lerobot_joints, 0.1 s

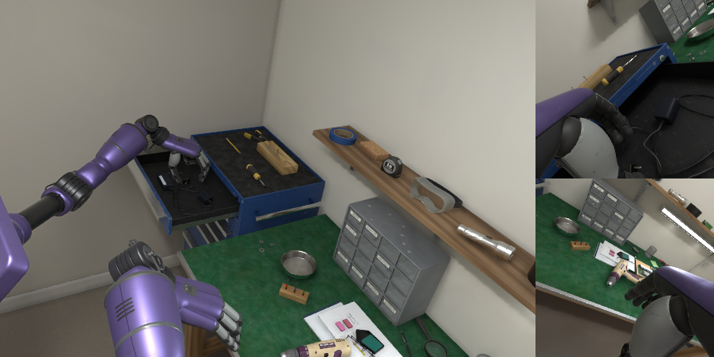R joints 116 8 -83 105 73 -99 94, 657 95 259, 0 0 -100, 100 0 0, 168, tips 26 -19 216, 37 182 218, 7 183 219, -22 184 213, -49 181 180. L joints 61 63 4 38 68 -76 -51, 753 1121 99, 21 0 -98, -98 5 -21, 76, tips 26 -26 218, 42 -129 219, 11 -129 219, -17 -70 115, -37 -69 103. Torso joints 323. Camera 525 -687 1290, 27 80 -53, 96 -23 14
{"right_j1.pos": 115.6, "right_j2.pos": 8.3, "right_j3.pos": -83.0, "right_j4.pos": 105.3, "right_j5.pos": 72.6, "right_j6.pos": -98.7, "right_j7.pos": 94.4, "right_grip.pos": 100, "right_thumb_x.pos": 26.2, "right_thumb_y.pos": -18.5, "right_thumb_z.pos": 216.2, "right_index_x.pos": 36.9, "right_index_y.pos": 182.3, "right_index_z.pos": 218.3, "right_middle_x.pos": 6.9, "right_middle_y.pos": 183.1, "right_middle_z.pos": 219.3, "right_ring_x.pos": -21.9, "right_ring_y.pos": 183.8, "right_ring_z.pos": 212.8, "right_little_x.pos": -49.1, "right_little_y.pos": 180.7, "right_little_z.pos": 180.0, "left_j1.pos": 61.2, "left_j2.pos": 63.3, "left_j3.pos": 3.8, "left_j4.pos": 38.1, "left_j5.pos": 67.6, "left_j6.pos": -75.8, "left_j7.pos": -50.9, "left_grip.pos": 46, "left_thumb_x.pos": 25.8, "left_thumb_y.pos": -26.2, "left_thumb_z.pos": 217.6, "left_index_x.pos": 41.8, "left_index_y.pos": -128.6, "left_index_z.pos": 219.1, "left_middle_x.pos": 11.3, "left_middle_y.pos": -129.2, "left_middle_z.pos": 219.4, "left_ring_x.pos": -17.4, "left_ring_y.pos": -70.3, "left_ring_z.pos": 115.5, "left_little_x.pos": -37.4, "left_little_y.pos": -69.1, "left_little_z.pos": 102.8, "t1.pos": 323.4}

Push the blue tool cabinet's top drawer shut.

{"right_j1.pos": 115.6, "right_j2.pos": 8.3, "right_j3.pos": -83.0, "right_j4.pos": 105.2, "right_j5.pos": 72.6, "right_j6.pos": -98.7, "right_j7.pos": 94.4, "right_grip.pos": 100, "right_thumb_x.pos": 26.1, "right_thumb_y.pos": -18.5, "right_thumb_z.pos": 216.2, "right_index_x.pos": 36.9, "right_index_y.pos": 182.3, "right_index_z.pos": 218.3, "right_middle_x.pos": 6.9, "right_middle_y.pos": 183.1, "right_middle_z.pos": 219.3, "right_ring_x.pos": -22.0, "right_ring_y.pos": 183.8, "right_ring_z.pos": 212.8, "right_little_x.pos": -49.1, "right_little_y.pos": 180.7, "right_little_z.pos": 180.0, "left_j1.pos": 66.0, "left_j2.pos": 64.1, "left_j3.pos": 1.9, "left_j4.pos": 38.3, "left_j5.pos": 65.8, "left_j6.pos": -78.4, "left_j7.pos": -49.6, "left_grip.pos": 41, "left_thumb_x.pos": 25.8, "left_thumb_y.pos": -34.2, "left_thumb_z.pos": 217.6, "left_index_x.pos": 41.8, "left_index_y.pos": -129.4, "left_index_z.pos": 219.0, "left_middle_x.pos": 11.3, "left_middle_y.pos": -129.3, "left_middle_z.pos": 218.8, "left_ring_x.pos": -17.9, "left_ring_y.pos": -70.7, "left_ring_z.pos": 114.6, "left_little_x.pos": -36.7, "left_little_y.pos": -68.8, "left_little_z.pos": 103.7, "t1.pos": 323.8}
